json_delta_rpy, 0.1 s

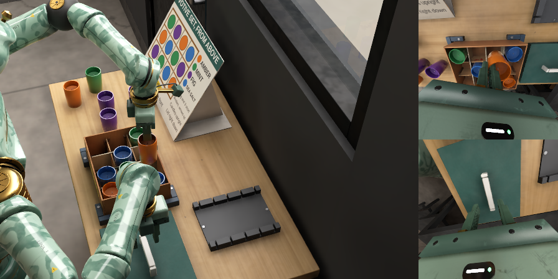R 388 -343 115, 1 -1 -100, 99 -15 1, 40. L 515 -73 164, 0 0 -100, -40 -92 0, 4. Base. Camera 132 -1102 1258, 34 61 -71, 88 -47 2

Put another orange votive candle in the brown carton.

{"left": {"position": {"x": 0.3, "y": 0.0, "z": -12.7}, "grip": 0.00}}
